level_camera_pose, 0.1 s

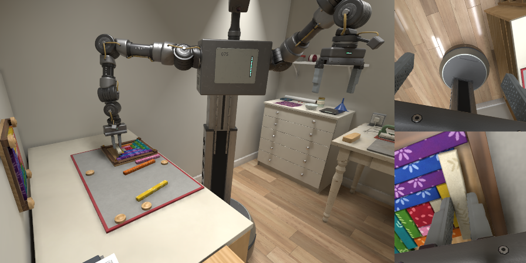R -428 486 1051, 0 100 0, -84 0 -54, 19. L 433 93 665, 0 100 0, -99 0 -12, 110. Base. Camera 562, 1 35 94, 100 -3 0
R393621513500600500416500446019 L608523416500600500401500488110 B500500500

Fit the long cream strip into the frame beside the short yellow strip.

R389622517500600500421500439000
